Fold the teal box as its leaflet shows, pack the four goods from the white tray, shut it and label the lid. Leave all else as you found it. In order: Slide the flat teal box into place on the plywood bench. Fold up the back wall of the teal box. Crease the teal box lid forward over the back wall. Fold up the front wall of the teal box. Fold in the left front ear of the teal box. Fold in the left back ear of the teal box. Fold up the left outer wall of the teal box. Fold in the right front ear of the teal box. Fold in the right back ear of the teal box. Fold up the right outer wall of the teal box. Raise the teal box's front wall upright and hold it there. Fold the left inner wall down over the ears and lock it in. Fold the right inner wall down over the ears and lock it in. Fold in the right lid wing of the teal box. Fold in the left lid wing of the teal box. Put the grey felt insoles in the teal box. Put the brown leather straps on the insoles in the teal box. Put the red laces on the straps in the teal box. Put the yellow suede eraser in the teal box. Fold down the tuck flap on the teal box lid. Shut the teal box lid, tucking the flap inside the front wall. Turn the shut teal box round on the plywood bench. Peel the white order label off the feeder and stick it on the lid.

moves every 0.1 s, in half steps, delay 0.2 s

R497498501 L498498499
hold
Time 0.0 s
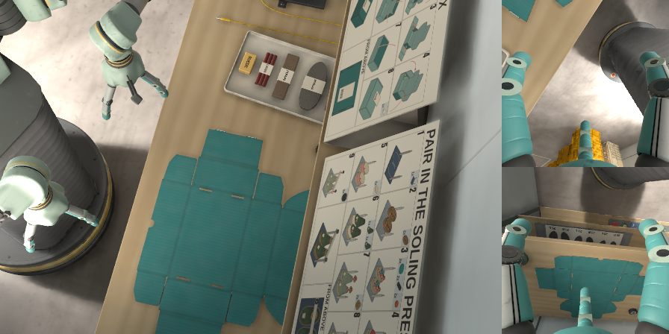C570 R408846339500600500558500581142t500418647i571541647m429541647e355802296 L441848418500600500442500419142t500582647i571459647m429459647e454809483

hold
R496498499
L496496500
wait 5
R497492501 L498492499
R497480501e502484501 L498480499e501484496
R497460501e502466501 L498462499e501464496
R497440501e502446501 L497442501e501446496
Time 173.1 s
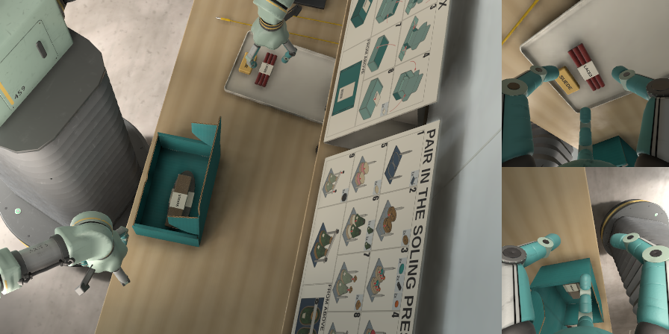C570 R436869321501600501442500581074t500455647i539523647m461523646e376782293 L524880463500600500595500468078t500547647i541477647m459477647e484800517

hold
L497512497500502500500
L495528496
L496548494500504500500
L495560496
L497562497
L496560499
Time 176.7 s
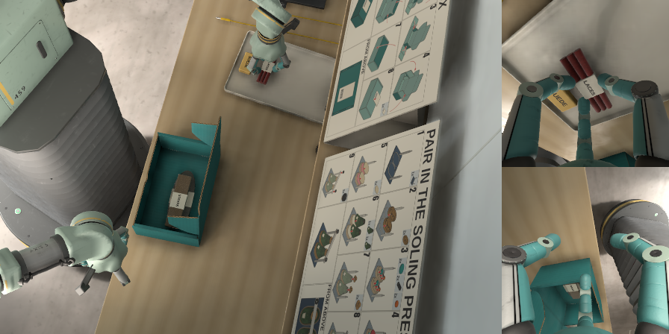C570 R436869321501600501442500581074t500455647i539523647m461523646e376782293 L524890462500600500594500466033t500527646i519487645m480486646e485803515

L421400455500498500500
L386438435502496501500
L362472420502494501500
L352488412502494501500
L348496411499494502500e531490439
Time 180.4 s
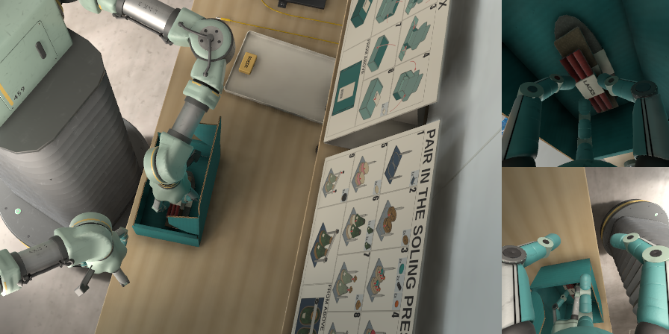C570 R436869320501600501442500581074t500455647i539523647m461523646e376782293 L467891366500600500598500481033t500527646i519487645m480487645e490811429

hold
Lt500494498i496504498m505504498
Lt500501500i499500500m501500500
Lt500502500i501499500m499499500
Lt500502500i502499500m498499500
Lt500503500i504498500m497499500
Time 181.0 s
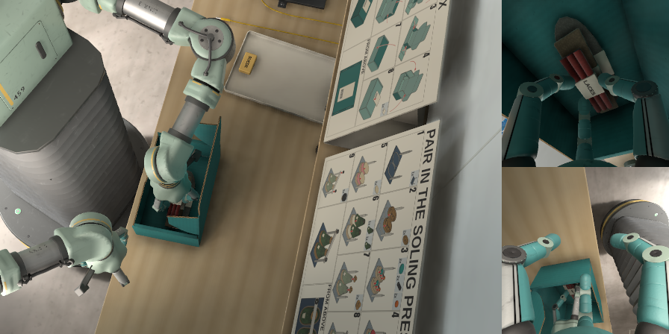C570 R436869320501600501442500581074t500455647i539523647m461523646e376782293 L467892366500600500598500481036t500529647i520486646m479486646e490811429

Lt500506500i508496500m493497500
Lt500506500i508497501m492497501
Lt500503500
Li504499501
hold
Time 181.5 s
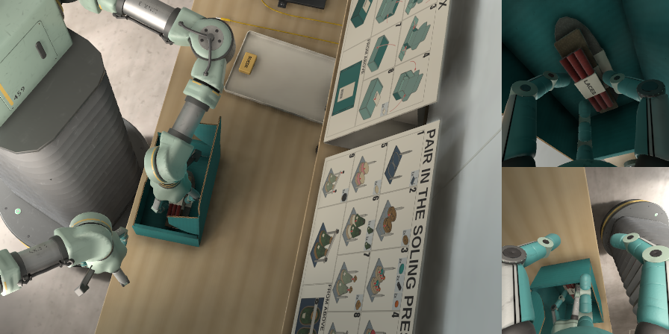C570 R436869320501600501442500581074t500455647i539523647m461523646e376782293 L467892366500600500598500481052t500536647i528483646m472483647e490811429

Lm499500500
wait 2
L499476502t500508500i507496500m493496500
L499454504t500515500i513493500m487493500
L500420504
L497400514500498500500
L487398549500490500500i504498500
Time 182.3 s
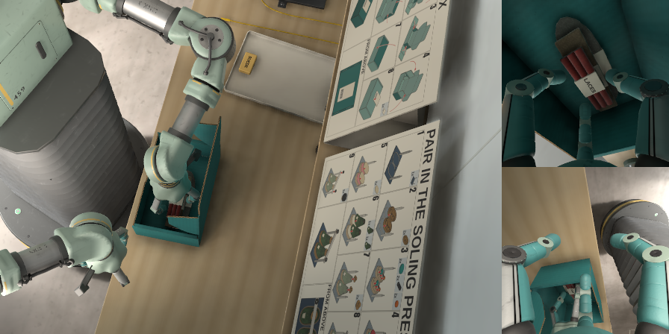C570 R436869320501600501442500581074t500455647i539523647m461523646e376782293 L467888366500600500598500481071t500545647i537478647m463478647e490808430

L475412589500480500500
L469438630500472500500e532458597
L466462653499468502500
L474478664499464502500
L486488669501464503500
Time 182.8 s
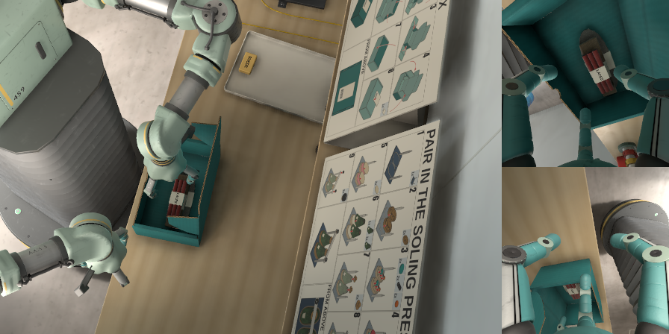C570 R436869320501600501442500581074t500455647i539523647m461523646e376782293 L463872378501600500600499491083t500550647i543475647m457475647e494797442

L503492669502462501500
L520496670502462501500
L539496665502462501500
L557498659500462500500
L576498649500464500500e464500695
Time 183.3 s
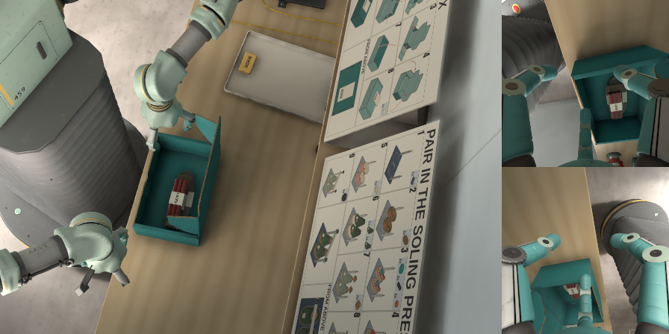C570 R436869320501600501442500581074t500455647i539523647m461523646e376782293 L462870410500600500599500515083t500550647i543475647m457475647e498798473

L592498641502464501500
L605498631502464501500
L611498625502464501500
L617498621501464498500
L618498619501464498500
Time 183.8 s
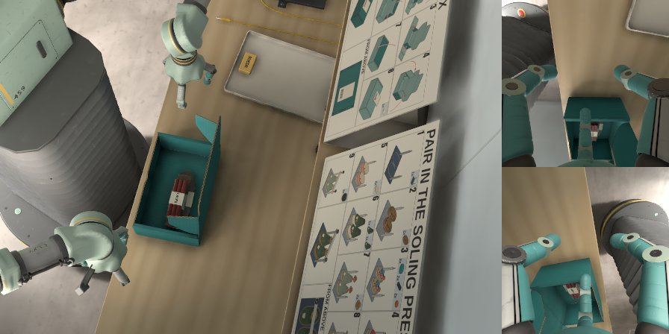C570 R436869321501600501442500581074t500455647i539523647m461523646e376782293 L478870437499600499593501538083t500550647i543475647m457475647e489799508

L621498618501464498500
L615502616503464499500
L600518599501470498500
L578538579501476498500
L549550550501484498500
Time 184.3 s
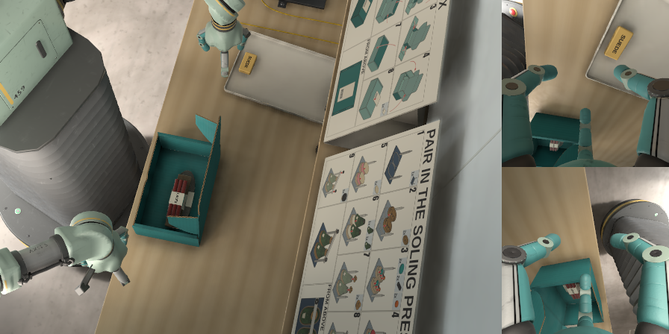C570 R436869321501600501442500581074t500455647i539523647m461523646e376782293 L500871459499600500581501559083t500550647i543475647m457475647e477802527

L524552527
L507538509
hold
hold
hold
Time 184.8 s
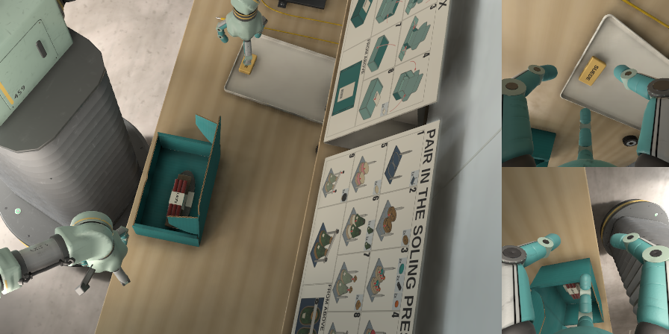C570 R436869321501600501442500581074t500455647i539523647m461523646e376782293 L509879468500600500575500566083t500550647i543475647m457475647e475805528

hold
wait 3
L497496497
hold
hold
hold
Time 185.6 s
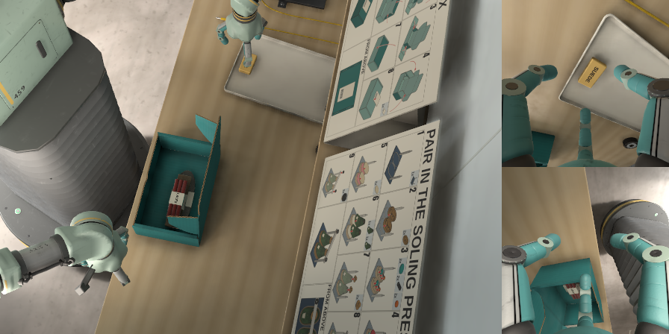C570 R436869321501600501442500581074t500455647i539523647m461523646e376782293 L508880468500600500576500566083t500550647i543475647m457475647e476805528

hold
L496512500
L496528500500502500500
Re506502502 L496548500e512506486
L497560501
L497564501
L497560501
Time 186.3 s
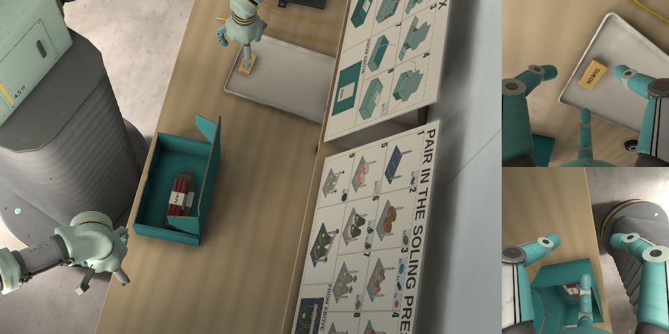C570 R436869321501600501442500581074t500455647i539523647m461523646e376782293 L508885467500600500576500565083t500550647i543475647m457475647e477806527

L497552501
L496542500
hold
L498512499
hold
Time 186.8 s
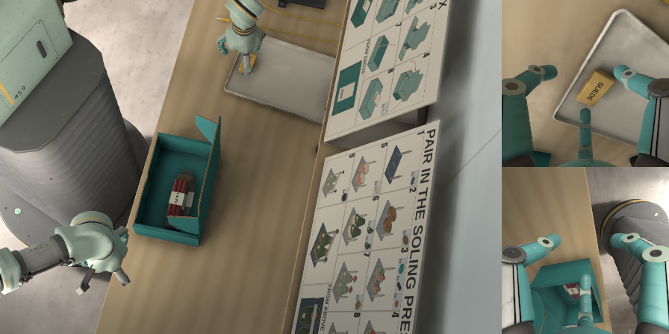C570 R436869321501600501442500581074t500455647i539523647m461523646e376782293 L508896468500600500576500565083t500550647i543475647m457475647e478809525

hold
hold
Lt500496500i496502500m504502500
Lt500488500i490506500m510506500
Lt500488500i490506500m510506500
Lt500488500i489506500m511506500
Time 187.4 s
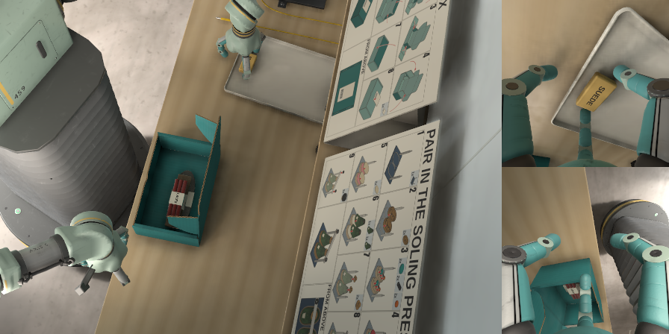C570 R436869321501600501442500581074t500455647i539523647m461523646e376782293 L508897468500600500576500565076t500546647i540477647m460477647e478809525

Lt500501500i489506500m500500499
Lt500497499i498501499m503503499
Lt500493498i495503498m508507498
Lt500487497i492505496m514510496
Lt500487497i490506496m515511496
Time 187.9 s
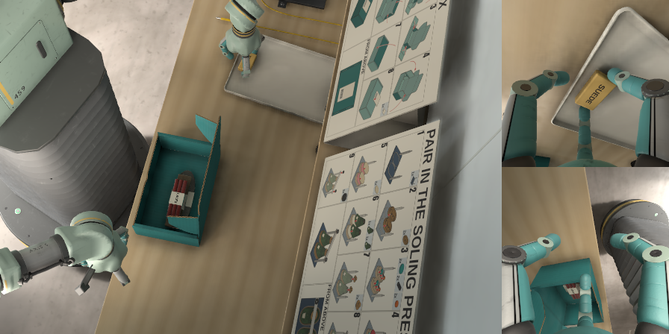C570 R436869321501600501442500581074t500455647i539523647m461523646e376782293 L508897468500600500576500565061t500541647i529483646m465478647e478809525

Lt500486497i491505497m515513496
Lm512515496
Li498501500m511516496
Lm510517496
hold
hold
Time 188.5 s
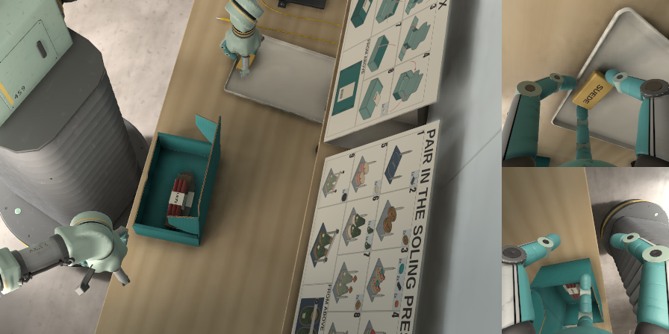C570 R436869321501600501442500581074t500455647i539523647m461523646e376782293 L508897468500600500576500565050t500538647i519489643m469476646e478809525

L498476499m510518496
L498452499
L498416499
L494388498
L480370485500504500500
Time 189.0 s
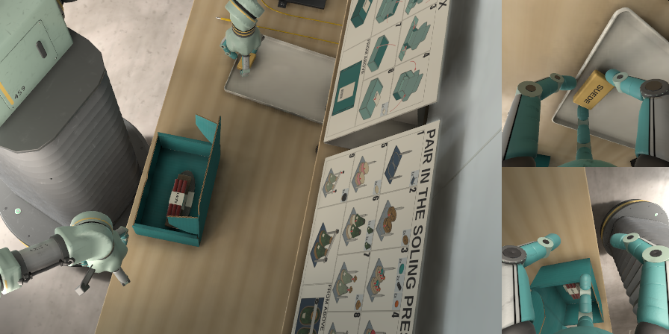C570 R436869321501600501442500581074t500455647i539523647m461523646e376782293 L508893467500600500576500565050t500539647i519489643m468478647e477808526

L462368465500508500500
L429402435502514501500e519464475
L403440409502520501500
L383474390502524501500
L373490382500526500500
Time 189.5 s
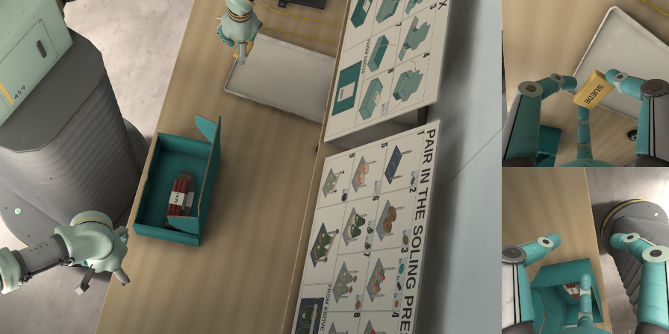C570 R436869321501600501442500581074t500455647i539523647m461523646e376782293 L503872462500600500579500562050t500539647i518489643m467478647e478802526

L370494378499526502500m510518495
L368496378499526502500
L374498374499526502500e572488339
L381498368499528502500
L395498358499528502500
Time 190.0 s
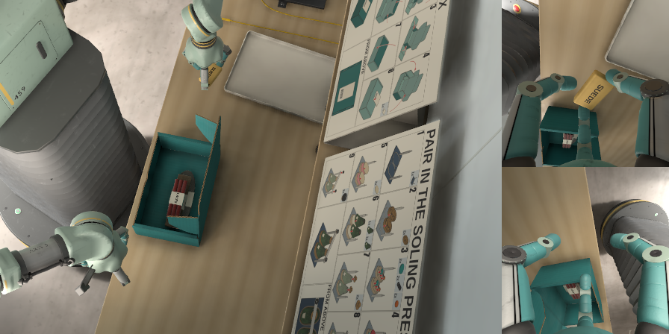C570 R436869321501600501442500581074t500455647i539523647m461523646e376782293 L480870439500600501588499548051t500539647i518489643m466479647e490799504

L408498348499528502500
L429498340499526502500
L447498332497526501500e500496304
L470498328497526501500e488498322
L490498328498528499500e474494334
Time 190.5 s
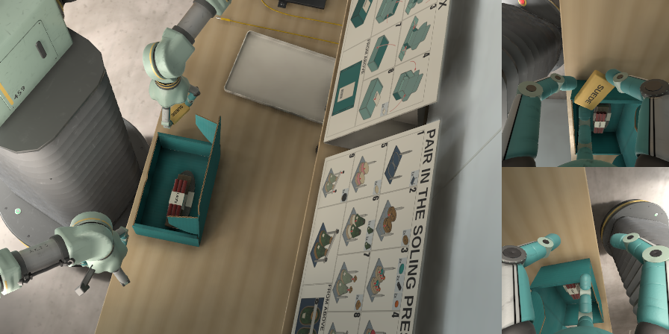C570 R436869320501600501442500581074t500455647i539523647m461523646e376782293 L463870411500600501595500532051t500539647i518489643m466479647e498798466

L511496328498528499500
L524502333498528499500
L530524352498524499500
L528550382498518499500
L519576426498512499500
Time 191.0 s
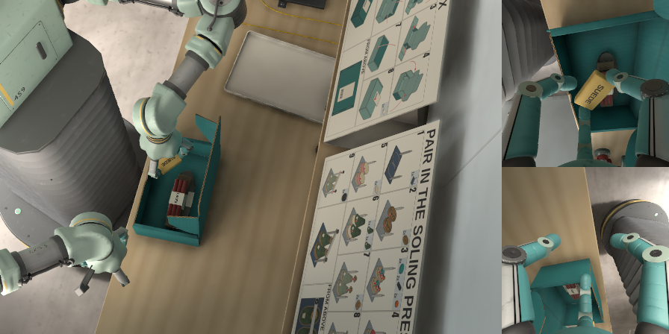C570 R436869320501600501442500581074t500455647i539523647m461523646e376782293 L463871379500600501599500514051t500539647i518489643m466479647e493797438

L511588463
L504582489
L502566501
L499542502
hold
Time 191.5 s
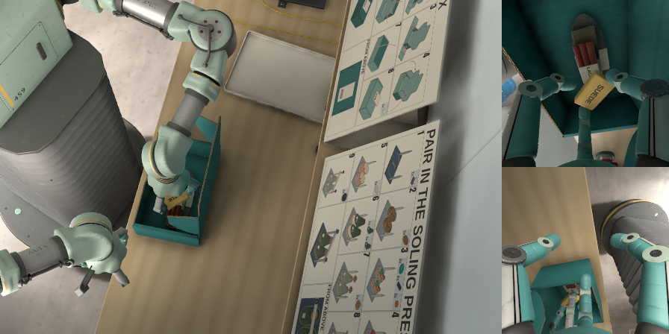C570 R436869320501600501442500581074t500455647i539523647m461523646e376782293 L466885366500600500600500507051t500539647i518489643m466479647e490808429

hold
hold
hold
L500498504
hold
L500498504
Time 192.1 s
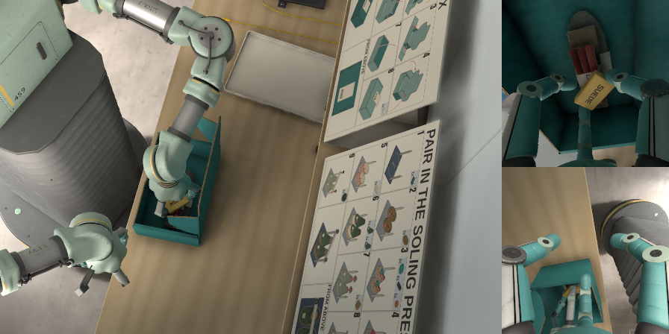C570 R436869320501600501442500581074t500455647i539523647m461523646e376782293 L466889366500600500600500507051t500539647i518489643m466479647e490810429

L501498507
L501498507
L501498507
hold
hold
hold
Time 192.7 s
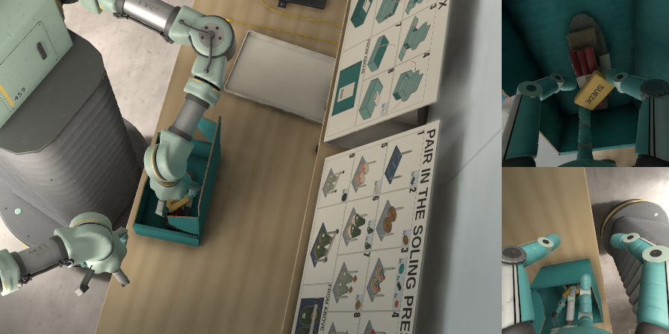C570 R436869320501600501442500581074t500455647i539523647m461523646e376782293 L467889366500600500600500507051t500539647i518489643m466479647e490810430

Lt500493499m507508498
Lt500500501m501500500
Lt500502500i501499500m499499500
Lt500502499i503498500m497499500
Lt500503499i504498500m496499500
Lt500506500i512494502m494498500
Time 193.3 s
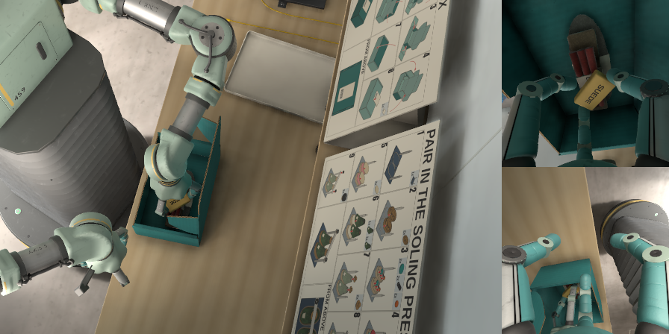C570 R436869320501600501442500581074t500455647i539523647m461523646e376782293 L467889366500600500600500507054t500541647i519489643m465477647e490810430

Lt500506500i515491503m494499500
Lt500502500i514492503m498500500
Lt500499500i510494502m502502500
hold
hold
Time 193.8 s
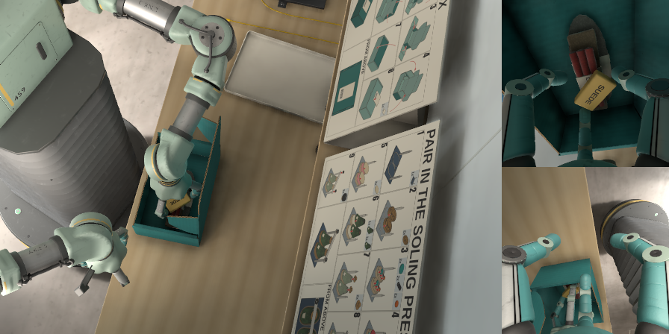C570 R436869320501600501442500581074t500455647i539523647m461523646e376782293 L467889366500600500600500507073t500547647i534480646m459476647e490810430

Lt500499500i502499500
hold
hold
hold
hold
L497496501
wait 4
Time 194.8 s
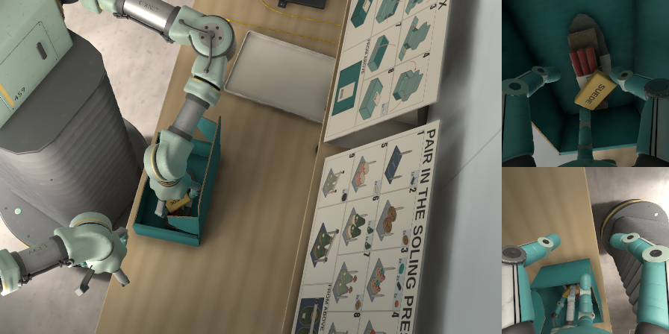C570 R436869320501600501442500581074t500455647i539523647m461523646e376782293 L467889366500600500600500507073t500545647i538478646m462477647e490810430

Rt500498501i501501501m499501501
Rt500489502i509505502m491505502
Rt500477503i520512503m480512503
Rt500472500i528516500m473515500
Rt500476498i524514498m476514498
Rt500484497
Rt500490498
Ri502501499
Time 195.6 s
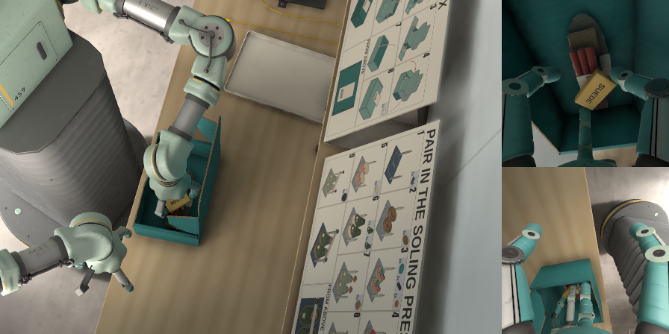C570 R436869320501600501442500581139t500424648i568539648m433539648e376782293 L467889366500600500600500507073t500545647i538478646m462477647e490810430

Rt500499499
Rt500501500
R501492507501498498500t500510500i493496500m507496500 L499486502t500508500i507496500m493496500
R506482513505492493500t500513500i490494500m510494500 L499466502t500517500i515492500m485492500
R512470524509486489500i491494500m510494500 L497436507t500518500i516491500m484491500
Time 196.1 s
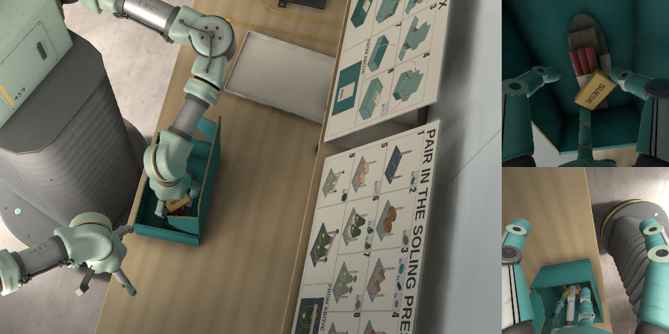C570 R436869320501600501442500581142t500420647i570540647m430540647e376782293 L467889366500600500600500507075t500546647i539477646m461477647e490810430

R517458533515480484500t500508499i492495499m509495499 L493406517500498500500
R523444544519474480500t500506500i491495500m509495500 L478400545i505497500m495497499
R528432552525468476500t500505500i491495499m509495499 L459416585500494500500
R534422559527462470500t500506500i490495500m510494500 L443446624500492500500
R538416565531460467500t500507500i490495500m510494500 L435470651500488500500
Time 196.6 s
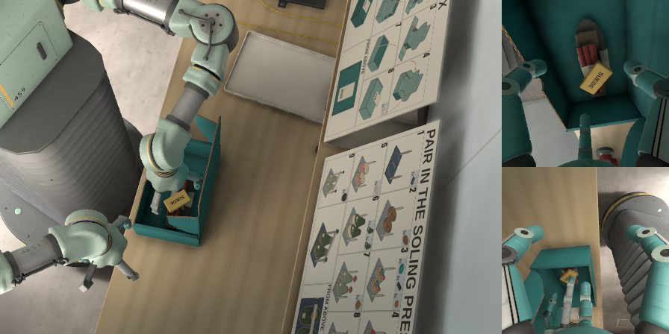C570 R439862326510599511432499573111t500435647i554531647m446531647e372782292 L464874371500600500600500508110t500563647i555469647m445468647e492800434

R539414568532458463500t500507500i489494500m511494500 L442484664500488500500
R541412570534456464500t500508500i490494500m510494500 L459490671502486501500
R541412568534456464500t500508500i490494500m510494500 L485494675501486503500e523498641
R541410568534456464500t500508500i491494500m509495500 L511496675501484503500
R544410572534456464500t500508500i496497500m504497500 L538498667500476506500
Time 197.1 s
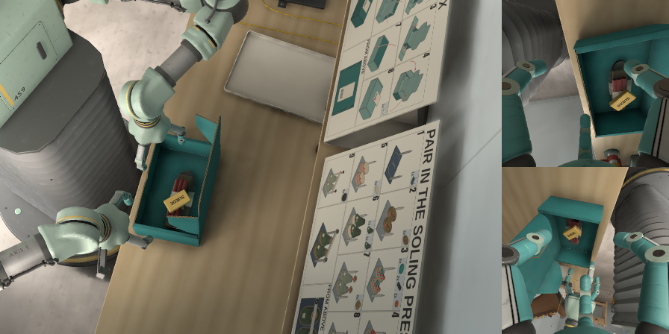C570 R447846339525590536414503552081t500446647i540523647m461523647e368784290 L455871400501600500599499516111t500564647i555469647m445468647e497798454

R548412573532458463500t500511500i496498500m503498500 L563504648496464516500
R554416576531460467500t500504500i499499500 L580508612494450526500
R562422575527464470500t500507499i487493497m513493497 L591512567489438537500
R573430575522470477500t500503500i499499500m501499500 L595514527489430543500
R582440574518478481500t500508499i492496498m508496498e594504534 L599516501488426547500
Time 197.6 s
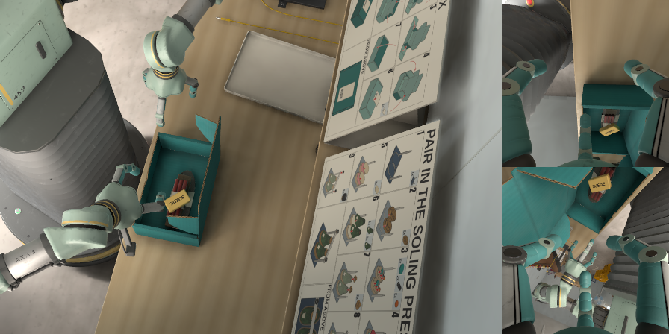C570 R457829354529574561405514528063t500456647i533519646m467519646e374788291 L465871426490599496591511539111t500564647i555469647m445468647e495802493

R589450573513484488500t500503500i505503501m495503501e601496543 L597518490488424547500
R594460572 L598518486486424546500
R596466571504496495500 L597518468485430542500
R593472568 L596522438488440536500e512536466
R586476560 L581524407491458527500e527528429
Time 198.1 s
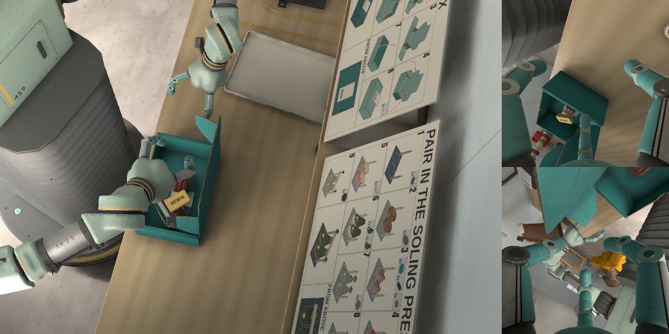C570 R473820368527566570404520519059t500462646i532519646m468519646e393787299 L483875424467591476555539573111t500564647i555469647m445468647e490810507

R574480552 L552522387494474515500
R560484539 L519518389
R546484531 L498508404
R530486523 L487502432
L487500462
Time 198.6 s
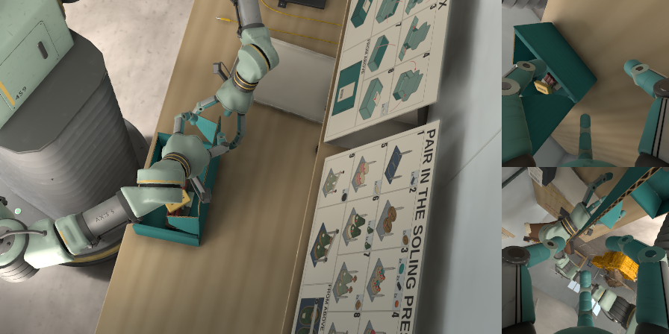C570 R488817377528566570404520519060t500462646i533519646m467519646e406786309 L493879406462586466535548580111t500564647i555469647m445468647e495814492

hold
hold
hold
hold
hold
hold
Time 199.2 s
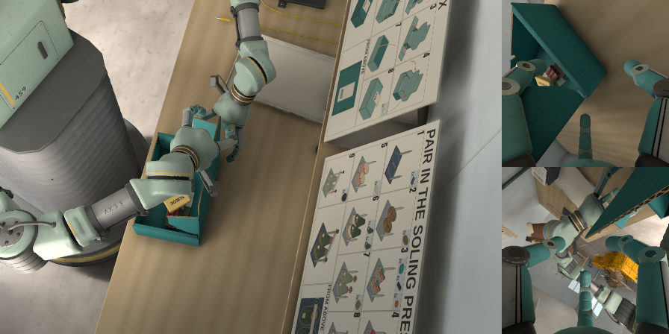C570 R490816379528566570404521519060t500462646i533519646m467519646e409785311 L492880401462586465535548580111t500564647i555469647m445468647e496815488

L496496499
L494496498
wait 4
R496512500t500504500i496498500m504498500 L487506501
R495526502 L477514504
R494544504500498500500i496498500m504498500 L472522506500498500500
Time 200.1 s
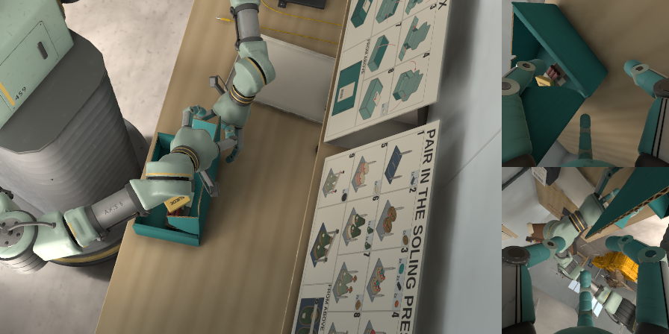C570 R490816379528566570404521519060t500462646i533519646m467519646e409785311 L492879401462586466536548580111t500564647i555469647m445468647e496815488

R496552505t500504500i496498500m504498500 L474526507
R495552507i496498500m504498500 L479526504
R496546505t500504500i496498500m504498500 L486524503
R497530503t500504500i496498500m504498500 L490518503
R497516501501500498500i496497500m504498500 L493510501
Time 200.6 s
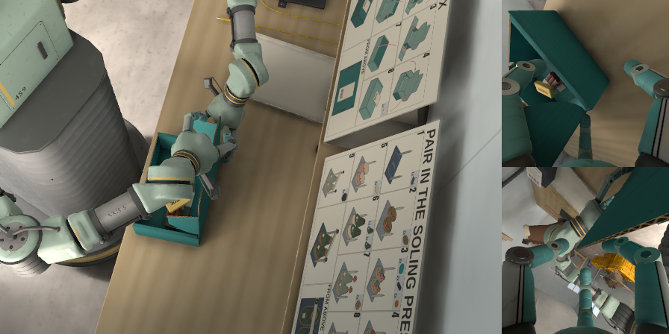C570 R490824380527566570404521518047t500468646i527516646m473516646e409791310 L488884402462586465535548581111t500564647i555469647m445468647e495818489

Rt500504500i496497500m504498500
R498500499499500497500t500504500i496497500m503497500
R498498499499500497500i496498500m503497500 Li499503501
Rt500504500i496498500m503498500 Li499504501
Ri496498500m504498500
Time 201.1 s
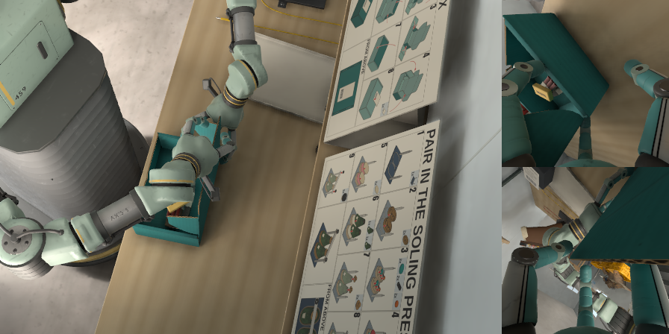C570 R490828381528565570404521518035t500474646i522512646m478513646e409792310 L488885402461585465534549580112t500564647i556466646m445468647e495818490

R496496499499500497500t500504500i496498500m504498500 Li499505501
R498496499t500504500i496498500m504498500
Ri496498500m504498500 Li498506501
R498496499501500498500t500504500i496498500m504498500
Rt500504500i496497500m504498500 Li498506501
